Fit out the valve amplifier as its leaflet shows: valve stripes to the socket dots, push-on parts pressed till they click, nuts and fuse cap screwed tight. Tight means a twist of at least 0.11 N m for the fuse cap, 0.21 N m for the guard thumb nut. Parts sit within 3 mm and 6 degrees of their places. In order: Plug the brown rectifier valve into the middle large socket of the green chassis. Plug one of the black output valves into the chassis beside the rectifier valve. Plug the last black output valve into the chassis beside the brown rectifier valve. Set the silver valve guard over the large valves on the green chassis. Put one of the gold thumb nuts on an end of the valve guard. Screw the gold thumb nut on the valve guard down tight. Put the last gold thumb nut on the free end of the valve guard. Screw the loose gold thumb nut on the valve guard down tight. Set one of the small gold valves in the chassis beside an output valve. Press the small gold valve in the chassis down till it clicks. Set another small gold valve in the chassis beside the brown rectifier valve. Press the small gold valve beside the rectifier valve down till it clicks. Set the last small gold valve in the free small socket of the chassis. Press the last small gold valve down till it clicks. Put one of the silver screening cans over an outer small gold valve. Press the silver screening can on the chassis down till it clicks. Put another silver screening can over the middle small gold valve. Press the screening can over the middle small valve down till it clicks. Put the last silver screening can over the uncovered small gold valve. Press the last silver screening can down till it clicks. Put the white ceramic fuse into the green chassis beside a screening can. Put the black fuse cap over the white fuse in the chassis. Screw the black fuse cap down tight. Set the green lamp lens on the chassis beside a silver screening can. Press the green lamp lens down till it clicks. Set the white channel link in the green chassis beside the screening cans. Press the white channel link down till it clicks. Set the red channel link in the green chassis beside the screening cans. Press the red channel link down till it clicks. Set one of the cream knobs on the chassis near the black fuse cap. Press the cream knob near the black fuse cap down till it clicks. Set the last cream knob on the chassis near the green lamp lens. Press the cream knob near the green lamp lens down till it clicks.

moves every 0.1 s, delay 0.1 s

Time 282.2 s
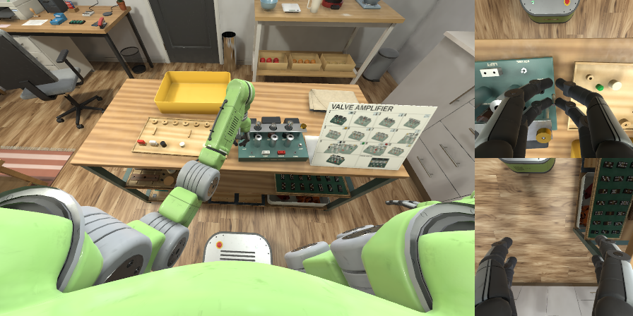C559 R652651272500600500502500600126t518426647i518574647m482574647r482426647e582613252 L505645363499600499401499513003t518509647i518490646m482490647r482510647e474604297

L511499499500517500500
L510499499500515500500
hold
hold
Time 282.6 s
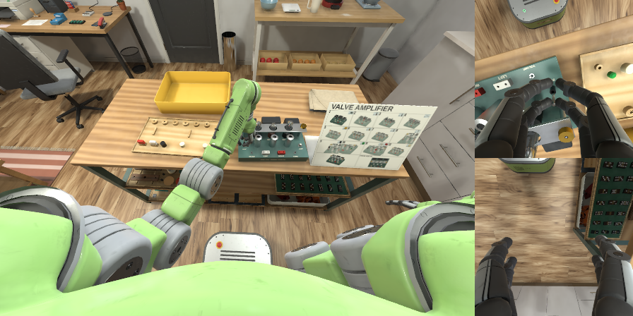C559 R652651272500600500502500600126t518426647i518574647m482574647r482426647e581613252 L510645363499600498406499535003t518509647i518490646m482490647r482510647e477603297

hold
hold
L498503498506500497500
L498507497511501495500
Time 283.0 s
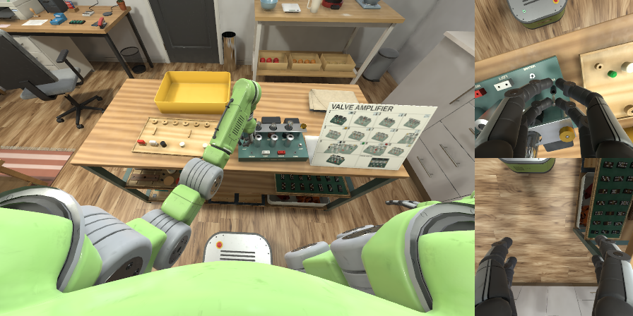C559 R652651272500600500502500600126t518426647i518574647m482574647r482426647e581613252 L510645363499600500406499535003t518509647i518490646m482490647r482510647e477603297

L498509495513500495500
L498507495512500495500m500502500
L498505497507500497500
hold
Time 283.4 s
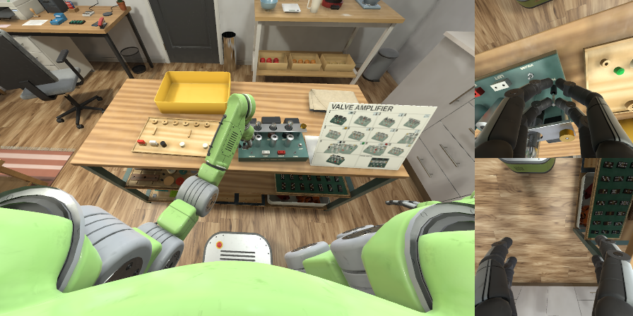C559 R652651273500600500502500600126t518426647i518574647m482574647r482426647e582613253 L510648362507598517407500536003t518509647i518490646m482490647r482510647e473614289

hold
hold
Lm500503499r500498499
hold
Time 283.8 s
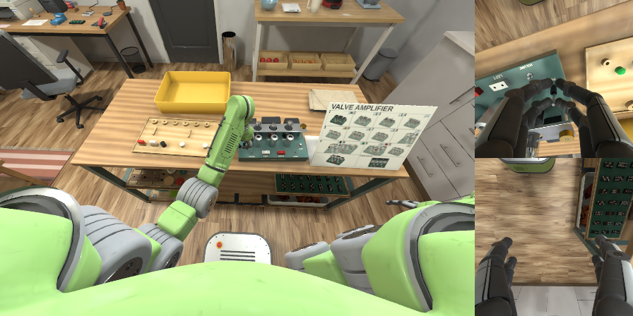C559 R652651273500600500502500600126t518426647i518574647m482574647r482426647e581613252 L510649362507598517406500535003t518509647i518490646m482490647r482510647e472615287

L499499498501500499500
L499500498503500497500
L499500498503500497500m500502498
L499500498502500498500
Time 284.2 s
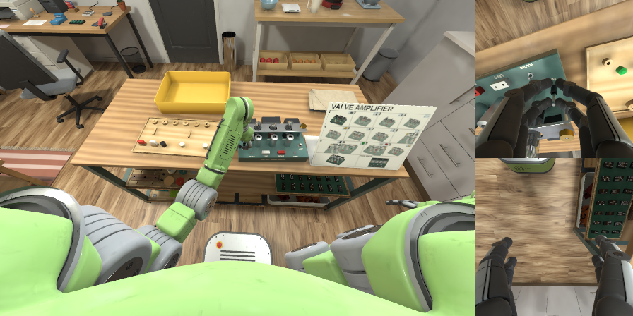C559 R652651273500600500502500600126t518426647i518574647m482574647r482426647e582613252 L510649362509598520406502535003t518509647i518490646m482490647r482510647e471617286

hold
hold
hold
L499499499500500501500
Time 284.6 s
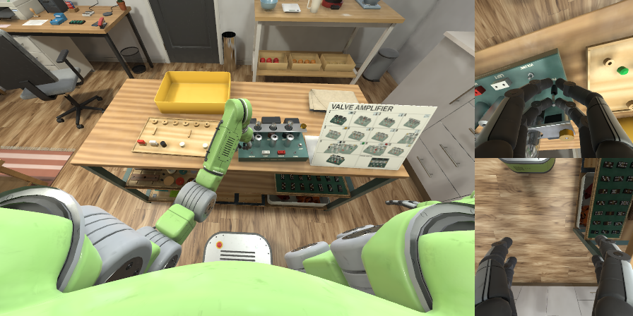C559 R652651273500600500502500600126t518426647i518574647m482574647r482426647e582613253 L510649362510597521407502535003t518509647i518490646m482490646r482510646e471618285

L499499499501500502500m500502500
L499499500501500502500
hold
hold
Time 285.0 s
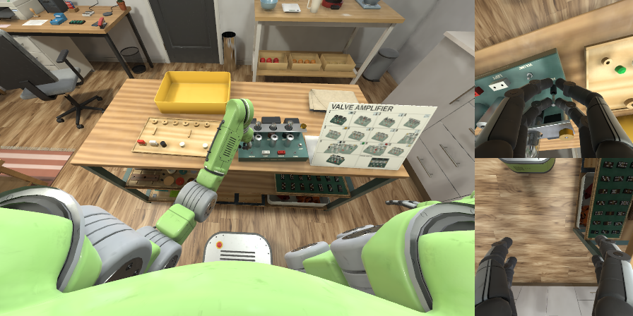C559 R652651273500600500502500600126t518426647i518574647m482574647r482426647e582613253 L510649362508597522406500535003t518509647i518490646m482490647r482510646e471617285

hold
L499501498500500498500
L500502498
L499502498500500498500
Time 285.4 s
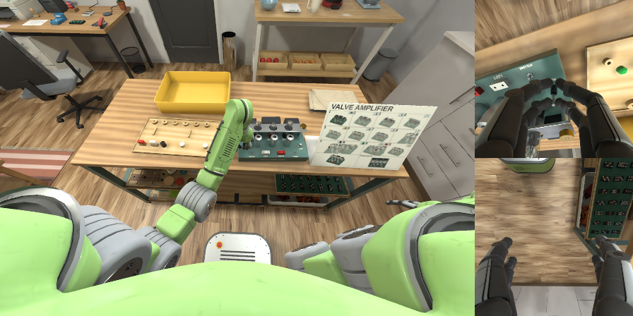C559 R652651273500600500502500600126t518426647i518574647m482574647r482426647e582613252 L510649362509597521407501535003t518509647i518490646m482490647r482510646e471618285

L499501499
L499500501495500502500
L500499502490500504500
L501498504487500505500
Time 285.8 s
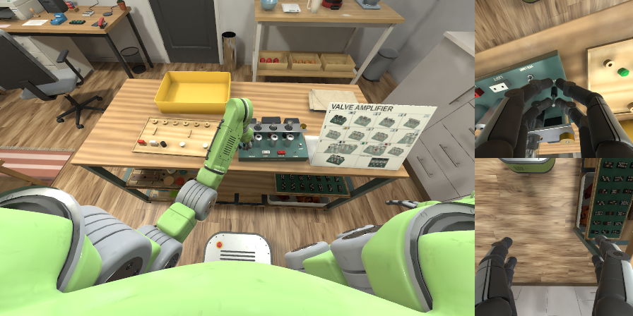C559 R652650273500600500502500600126t518426647i518574647m482574647r482426647e582613253 L510650362508598517406502535003t518509647i518490646m482490647r482510646e471617287

L501498504488500504500
L500498502493500502500r500498500
L499499499497500501500
hold
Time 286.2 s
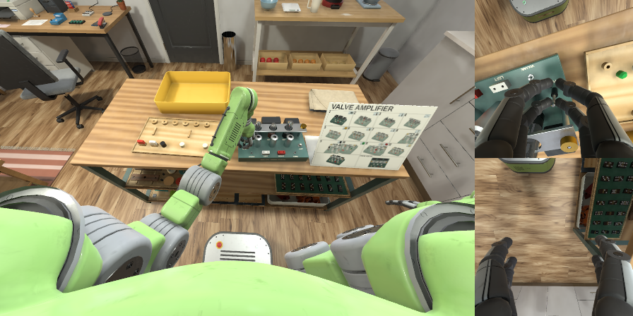C559 R652651272500600500502500600126t518426647i518574647m482574647r482426647e581613252 L510650363503600502406502535003t518509647i518490646m482490647r482510647e475609294

hold
hold
hold
hold
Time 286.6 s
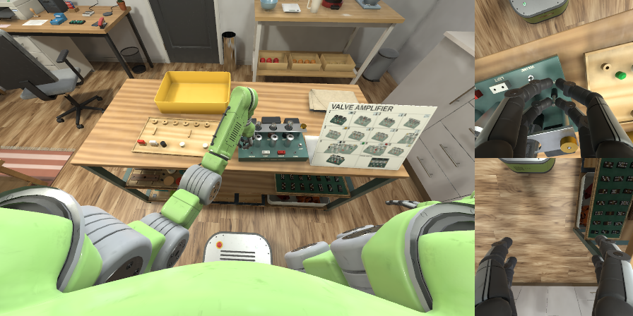C559 R652651273500600500502500600126t518426647i518574647m482574647r482426647e582613253 L510649363503600502406502535003t518509647i518490646m482490647r482510647e475609295

L499501499
L499503499
L499504499
L499504499r500499499
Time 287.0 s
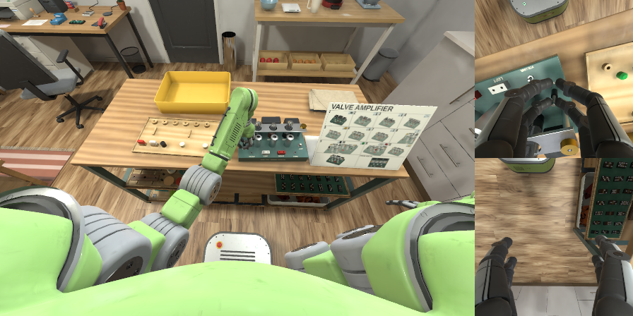C559 R652651272500600500502500600126t518426647i518574647m482574647r482426647e582613252 L510651363503600502406502535003t518509647i518490646m482490647r482510647e475609295

L499504499
L499503499
hold
hold
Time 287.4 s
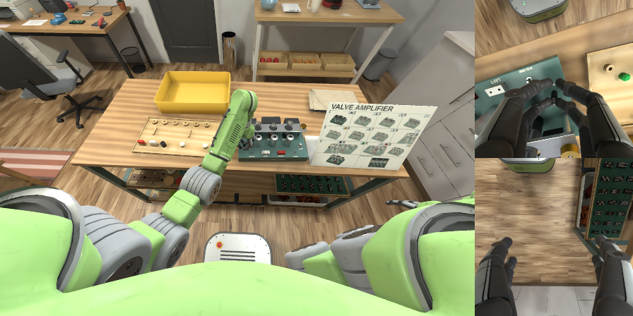C559 R652651272500600500502500600126t518426647i518574647m482574647r482426647e581613252 L510652363503600502406502535003t518509647i518490646m482490647r482510646e475610295

Lt500503500i500497500m500500499r500501499
Lt500509500i500492500m500493499r500508499
Lt500514500i500486500m500485499r500515499
Lt500513500i500486500m500483500r500516500
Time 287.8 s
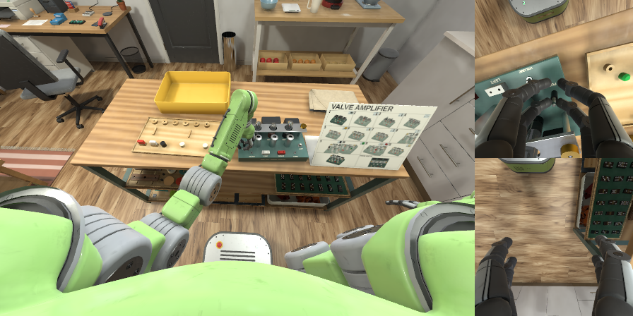C559 R652651272500600500502500600126t518426647i518574647m482574647r482426647e582613252 L510652363503600502406502535012t518515647i518486646m482488646r482513646e475610295

Lm500489501r500510501
hold
hold
hold
hold
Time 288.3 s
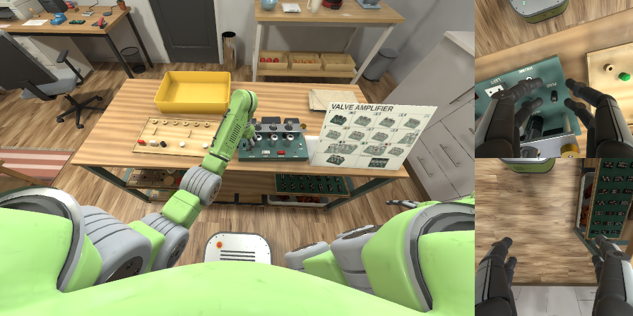C559 R652651272500600500502500600126t518426647i518574647m482574647r482426647e581613252 L510652363503600502406502535035t518525647i518474646m482474647r482526646e475610295

L499497499
L499493499
L499486499
L495482499500501500500
L479487501500508502500
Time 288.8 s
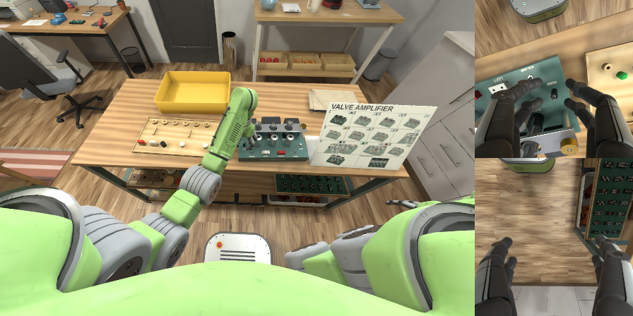C559 R652651272500600500502500600126t518426647i518574647m482574647r482426647e581613252 L510649363503600502406502535035t518525647i518474646m482474647r482526646e475608295

L461495503500515504500
L452499504500517504500
L451499505500518504500
L452499505499518505500
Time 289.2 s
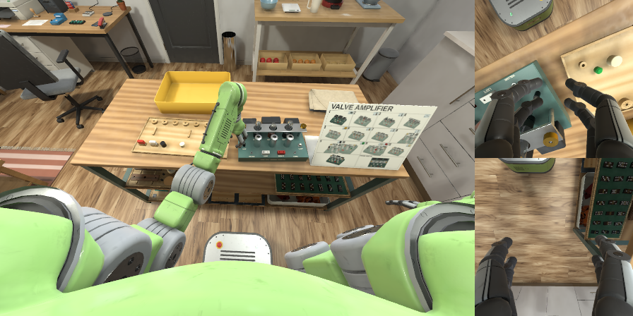C559 R652651273500600500502500600126t518426647i518574647m482574647r482426647e581613252 L496646364499600503414498551035t518525647i518474646m482474647r482526646e470606294

L452500505499518505500
L452500505499518505500
L452499504499518505500
L452499504499517505500
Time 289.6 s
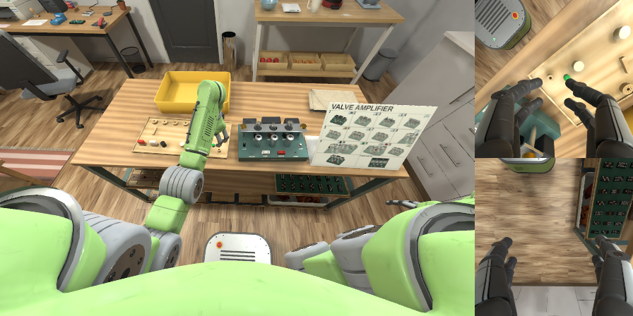C559 R652651272500600500502500600126t518426647i518574647m482574647r482426647e582613252 L476646367494600502432494573035t518525647i518474646m482474647r482526646e462604293

L452500505498517505500
L453501505498518505500
Re500501500 L453501504498518505500e486492501
L452501504498517505500
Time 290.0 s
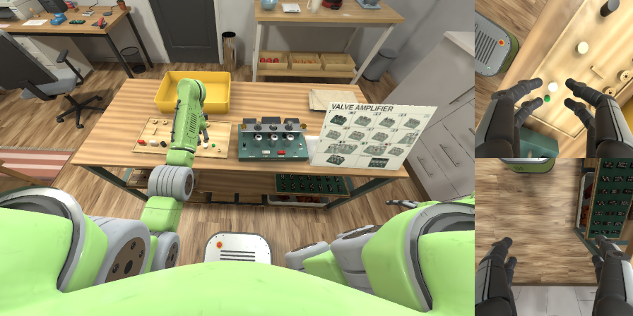C559 R652651273500600500502500600126t518426647i518574647m482574647r482426647e582613252 L455646370488599502454492588035t518525647i518474646m482474647r482526646e456601294

L452502505498517505500
L452505504497518505500
L453506505497518505500
L453508505497517505500
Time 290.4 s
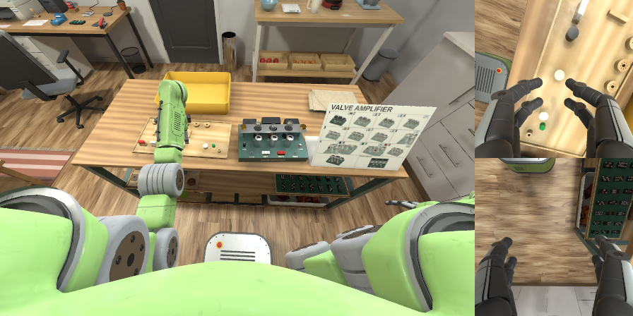C559 R652651272500600500502500600126t518426647i518574647m482574647r482426647e582614253 L434648372482598502479494598035t518525647i518474646m482474647r482526646e450600295

L454511504497517505500
L460518503497515504500
L469522503498511504500
L482515502499506503500
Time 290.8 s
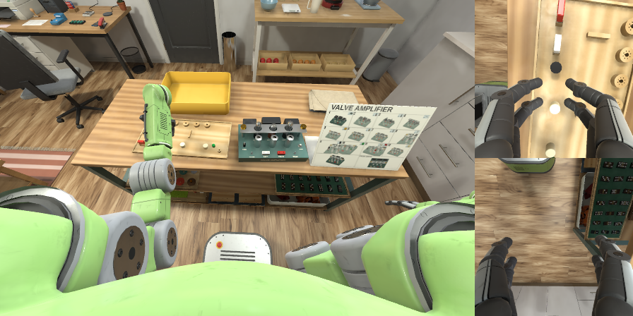C559 R652651272500600500502500600126t518426647i518574647m482574647r482426647e582614252 L415654375476597502504499600035t518525647i518474646m482474647r482526646e444600298

L494505500
hold
L501499499501500500500
hold
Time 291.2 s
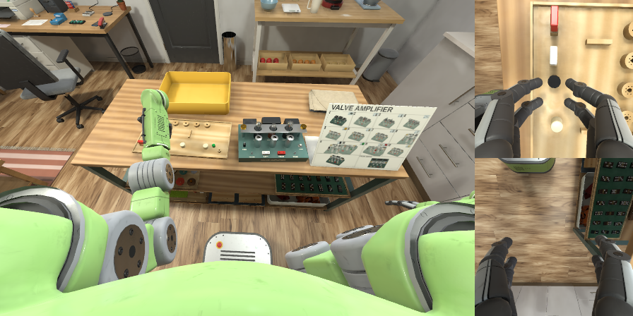C559 R652651272500600500502500600126t518426647i518574647m482574647r482426647e582614252 L411658375474597502510501600035t518525647i518474646m482474647r482526646e442602299

L500501499
L500508500
L501514500
L501515500501500500500
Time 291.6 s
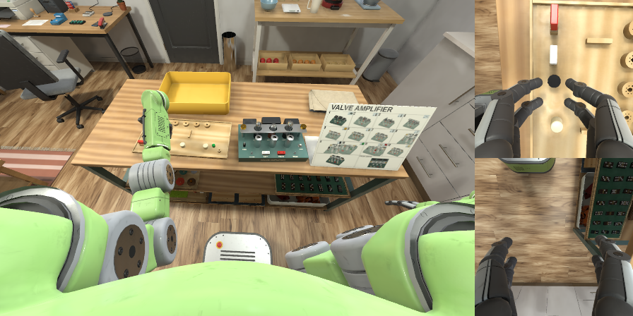C559 R652651272500600500502500600126t518426647i518574647m482574647r482426647e582614252 L411659376474597502510500600035t518525647i518474646m482474647r482526646e442603299

L500513499
L500510498
L500506499
L499503499
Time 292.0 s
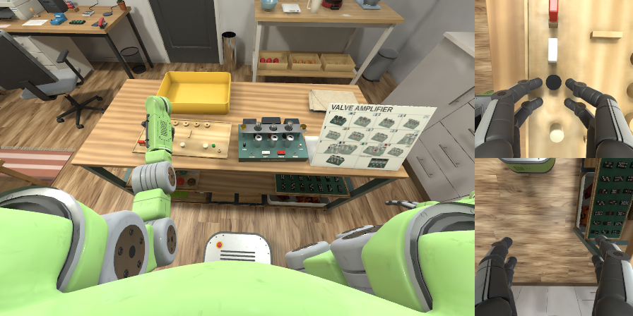C559 R652651272500600500502500600126t518426647i518574647m482574647r482426647e582614252 L411665376474597503510500600035t518525647i518474646m482474647r482526646e443605298

hold
hold
hold
Lt500494500i500505500m500505500r500495500
Li500510500r500490500
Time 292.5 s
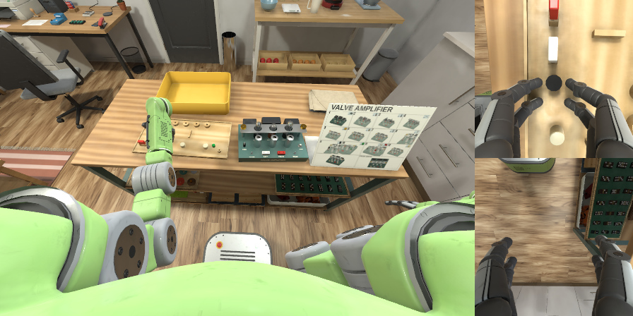C559 R652651272500600500502500600126t518426647i518574647m482574647r482426647e582614252 L411666376474597503510499600035t518525647i518474646m482474647r482526646e442606298

Lt500494500i500506500m500505500r500495500
Lt500495500i500504500m500505500r500495500
Lt500499500i500499500m500505500r500497500
Lt500497499i500504499m500503499r500496499
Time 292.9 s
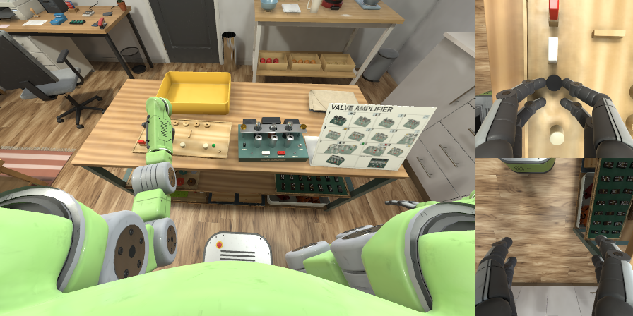C559 R652651272500600500502500600126t518426647i518574647m482574647r482426647e582614252 L411666376474597503510499600023t518519647i518480647m482480647r482519647e442606298

Lt500492497i500512496m500509496r500490496
Lt500487494i500520492m500515493r500484493
Lt500486494i500521492m500516493r500484493
Lt500485495i500521492
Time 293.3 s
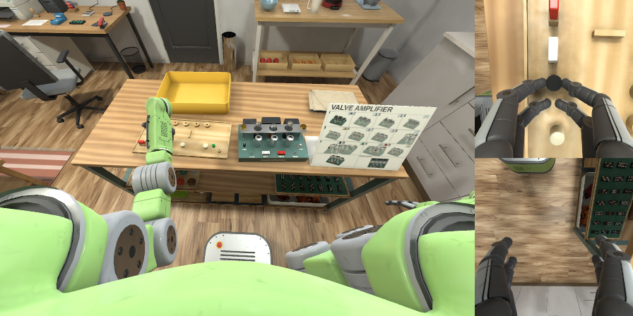C559 R652651272500600500502500600126t518426647i518574647m482574647r482426647e582614252 L411666376474597503510499600021t518518646i518481646m482491642r482507642e443606298

Lt500486495m500507498r500493498
hold
L500497499i500520493m500506498r500494498
L500492499t500488495i500518493m500504498r500496498
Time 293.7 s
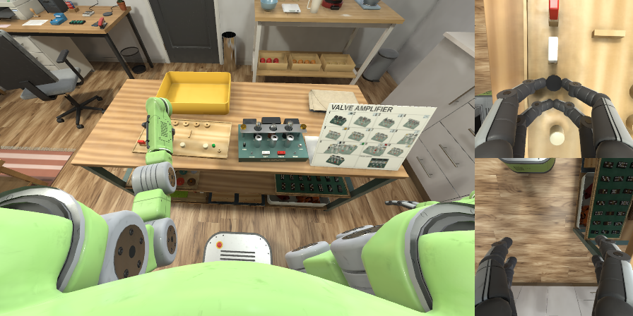C559 R652651272500600500502500600126t518426647i518574647m482574647r482426647e582614252 L411666376474597503510499600020t518518646i518481646m482493642r482505642e442606298

L500484499t500489496i500517494m500503499r500497499
L500476499t500490497i500515495m500501500r500499500
L500477499t500491497i500514495m500501500
L499488499m500501500r500500499
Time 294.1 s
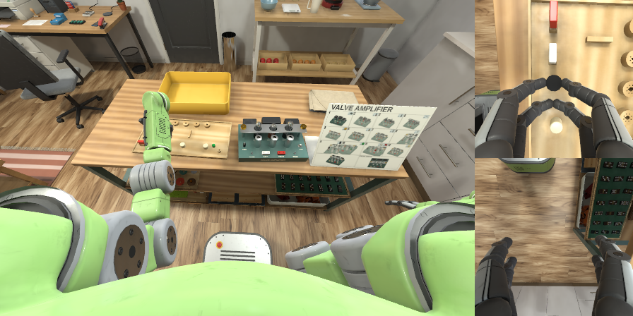C559 R652651272500600500502500600126t518426647i518574647m482574647r482426647e582614252 L411658376474596504510499600021t518518647i518481646m482492643r482506643e443603298

L499497499t500492497i500512496m500499500r500501500
Li500511496m500498500r500502500
Li500511497r500502501
L506493498499503499500r500501500
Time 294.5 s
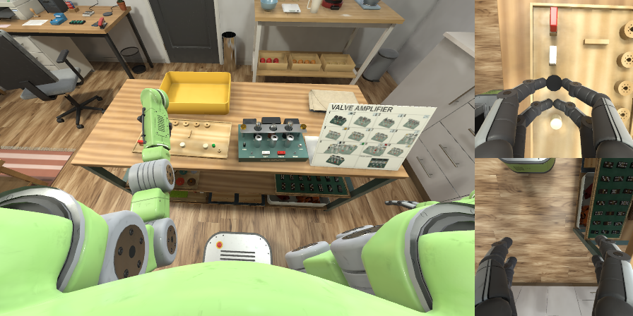C559 R652651272500600500502500600126t518426647i518574647m482574647r482426647e582614252 L411657376474597503510499600021t518518647i518481646m482491643r482507643e442602298

L516481497499509498500t500491497i500513496m500501500r500499500
L525477496499514498500i500515495m500502500r500498499
L530482495498516498500m500503499r500497499
L533488495497517497500i500514495r500498499
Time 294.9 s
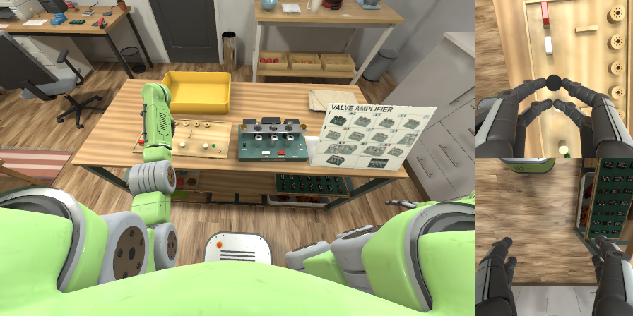C559 R652651272500600500502500600126t518426647i518574647m482574647r482426647e582614252 L419650375477597505525500597021t518518647i518481647m482492643r482507643e445600296

L532491496498517497500i500513496m500501500r500499500
L532493496498517498500t500492497i500512496m500499500r500501500
L532495495498517498500
L532496495499518497500i500511496m500499500
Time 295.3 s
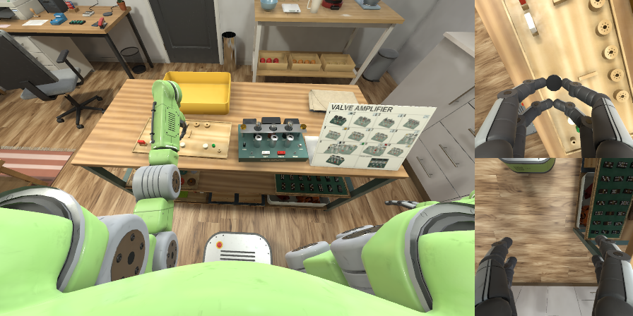C559 R652651272500600500502500600126t518426647i518574647m482574647r482426647e582614252 L434646373481598508549502587021t518518647i518481647m482492643r482507643e449598292

L532496495499518497500e509506494
L532497495499517498500i500513495e509508495
L532498495500517498500t500491497m500501500r500499500e509506495
L532498495500518498500i500514495
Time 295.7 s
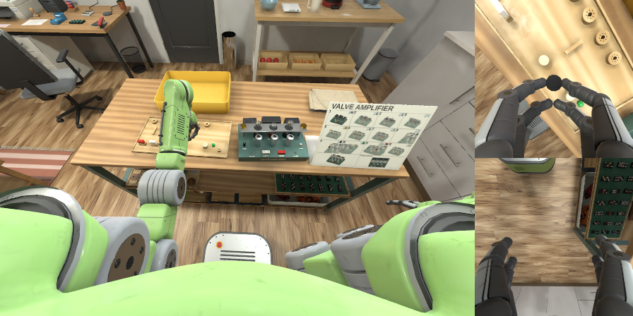C559 R652650273500600500502500600126t518426647i518574647m482574647r482426647e582613253 L448643371487598511570502571021t518518647i518481646m482491643r482507643e453599289

L531499495500518498500m500502499r500498499
L531498495500517498500
L532500495500517499500m500501500r500499500
L532500495501517499500
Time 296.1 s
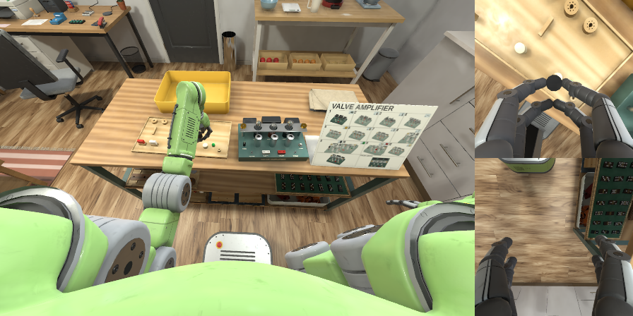C559 R652650273500600500502500600126t518426647i518574647m482574647r482426647e582613253 L462643369492599514586500550021t518518647i518481646m482492642r482506642e457599286

L532500495501518498500
L531500495501518499500i500512496r500500501
L531500496501517499500t500492497m500499500r500501500
L532500495502517499500i500511496
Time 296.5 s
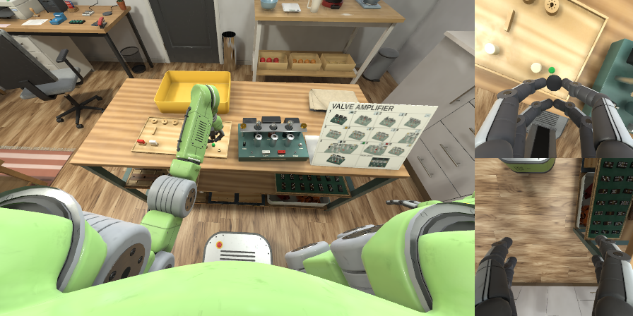C559 R652650273500600500502500600126t518426647i518574647m482574647r482426647e582613253 L477643367497599517597499525021t518518647i518481646m482492643r482507643e460600284

L532501495502518499500m500498500r500501500
L532501495502518499500
L531501495503517500500i500512496m500501500r500499500
L532501495503517500500t500491496i500514495m500502499r500498499
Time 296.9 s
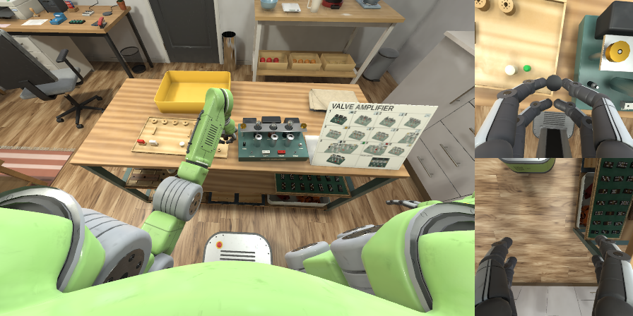C559 R652650273500600500502500600126t518426647i518574647m482574647r482426647e582613253 L491644365502598520600498499021t518518647i518481646m482490643r482508643e464600283

L532502495503517500500t500490497m500503499r500497499
L531504495503517499500r500498499
L530507495503517500500i500515494m500503499r500498499
L523506496503513500500i500515495m500502500
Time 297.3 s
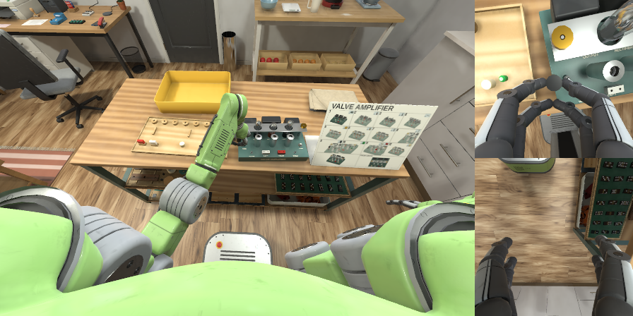C559 R652650273500600500502500600126t518426647i518574647m482574647r482426647e582613253 L505645363507597523596499473021t518518647i518481646m482492643r482506643e467602282

L511503498t500491497i500513496m500501500r500501500
L502500499501502499500t500492497i500511496m500499501
Lt500493497i500510497m500498501r500502501
Lm500497501r500502501
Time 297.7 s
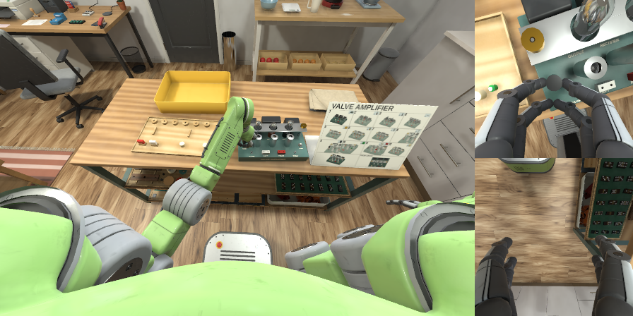C559 R652650273500600500502500600126t518426647i518574647m482574647r482426647e582613253 L510647363509597524594500465021t518518647i518481646m482492643r482507643e469603281

L498501499i500509497r500502501
L498504498501500500500i500511496m500499500r500501500
L498506498t500491497i500514495m500503499r500497499
L498506498t500490496i500515494m500505498r500496498
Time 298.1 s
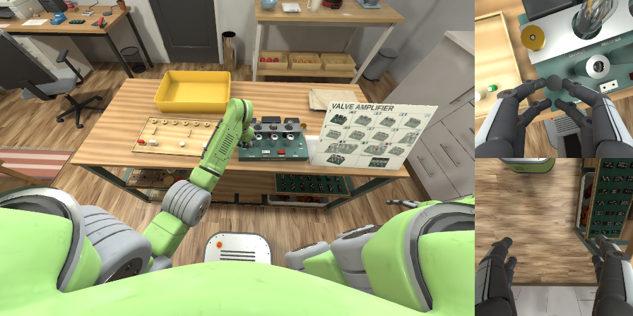C559 R652650273500600500502500600126t518426647i518574647m482574647r482426647e582613253 L510648363509596525593500464021t518518647i518481646m482490644r482509643e469603281

L499505499t500489496i500516494m500505498r500495498
L499504499r500497499
L499503499i500515495m500502499
hold
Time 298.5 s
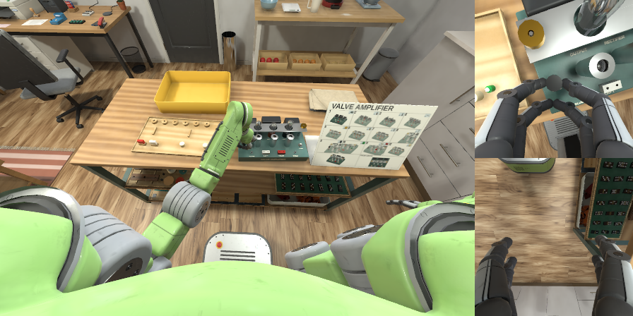C559 R652650273500600500502500600126t518426647i518574647m482574647r482426647e582613253 L510650363509596525594500465021t518518646i518482646m482492643r482506642e469605280

hold
L499499499t500491497i500514495m500501499r500499499
L499497499
L499494500
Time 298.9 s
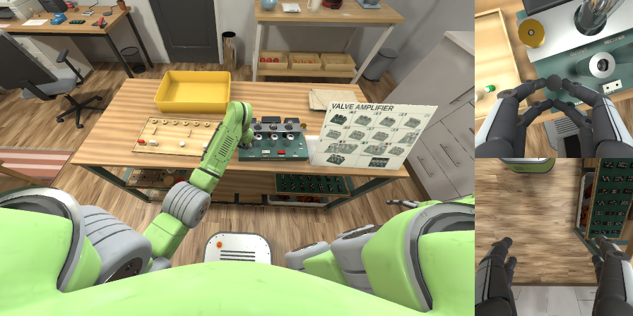C559 R652650273500600500502500600126t518426647i518574647m482574647r482426647e582613253 L510650363509596525594500465021t518518647i518481646m482492643r482506642e468605280

L499492499
hold
L499498499t500490496i500516494m500502499r500498499
hold
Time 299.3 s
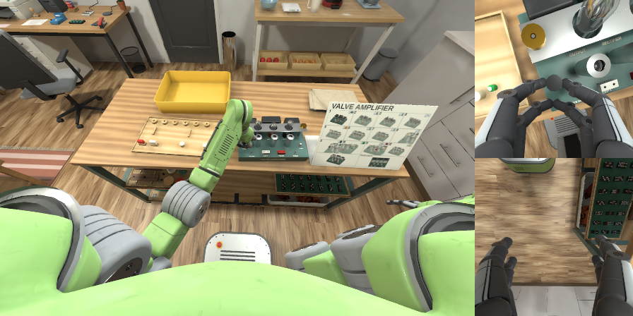C559 R652650273500600500502500600126t518426647i518574647m482574647r482426647e582613253 L510648363509596525594500465021t518518647i518481646m482492642r482506642e468604280

hold
L500501499t500489496m500503499r500497499
L501503499i500517494
L500503499t500488496m500504499r500496499
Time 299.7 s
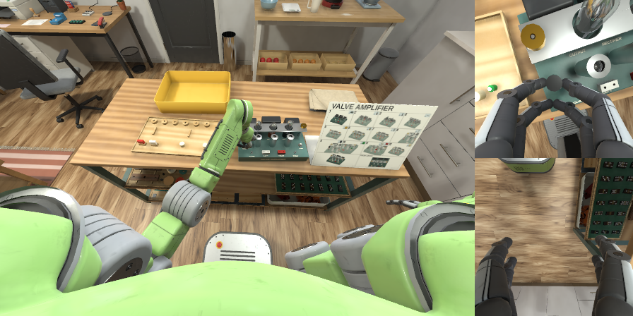C559 R652650273500600500502500600126t518426647i518574647m482574647r482426647e582613253 L510648363509596525594500465021t518518646i518481646m482492642r482506642e469604280

L499503500
L499503500
L499502500t500490496i500516494m500502499r500498499
L499501500t500491497i500515495m500501500r500499500
